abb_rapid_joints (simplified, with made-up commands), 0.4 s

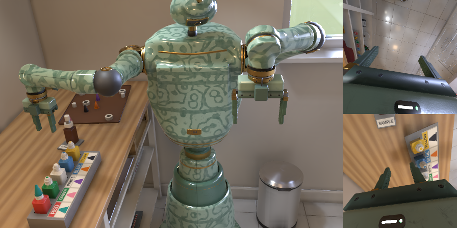R joints 104 -3 89 110 -63 -108 -63, 315 -536 1066, 1 0 -100, 16 99 0, 52. L joints 131 29 -108 71 162 -124 83, 534 207 1240, 0 0 -100, 0 100 0, 110. Torso joints 352. Base. Camera 1401 110 1746, -86 -14 -49, -12 99 -6
T_ROB_R: MoveAbsJ [104.4,-3.4,88.7,110.5,-62.8,-108.3,-63.3], v10, fine, tool0;
T_ROB_R: g_MoveTo 52.3;
T_ROB_L: MoveAbsJ [130.7,28.7,-107.9,70.7,161.7,-124.1,83.0], v10, fine, tool0;
T_ROB_L: g_MoveTo 110.0;
Set_torso [351.7];
Set_base [0.0,0.0,0.0];

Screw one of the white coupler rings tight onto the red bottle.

T_ROB_R: MoveAbsJ [101.6,7.7,85.6,118.6,-60.1,-110.8,-83.8], v300, fine, tool0;
